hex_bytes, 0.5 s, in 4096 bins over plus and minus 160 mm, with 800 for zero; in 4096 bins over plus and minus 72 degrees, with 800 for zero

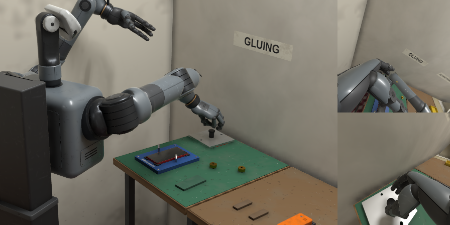R 201 794 1927, 19 90 40, 92 -1 -40, 42, tips 17 18 124, 26 76 124, 6 76 125, -13 40 67. L -91 390 1865, 68 39 -63, -56 -29 -78, 96, tips 17 13 122, 29 -106 123, 6 -107 125, -18 -107 121. Camera 866, 1 36 93, 100 -3 0

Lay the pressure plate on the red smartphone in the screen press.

7EF7FA82F80F8097F790D800800800800800800800800800800800800800800800800800800000800800800800800800800800800800800800
